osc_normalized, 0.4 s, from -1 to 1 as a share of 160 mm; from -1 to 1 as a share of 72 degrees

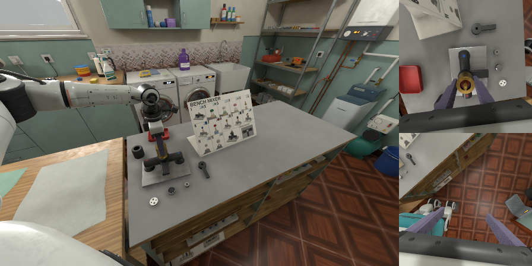R 290 -332 431, 0 0 -100, 0 -100 0, 128. L 489 361 123, 0 0 -100, -72 -70 0, 48. Base. Head 22 38. Camera 150 33 558, 73 30 -62, 38 -93 0

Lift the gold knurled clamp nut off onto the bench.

[0.000, 0.000, 0.000, 0.000, 0.000, 0.000, -1.00, 0.000, 0.001, 0.161, 0.000, 0.000, 0.000, 0.42, 0.000, 0.000, 0.000, 0.000, 0.000]
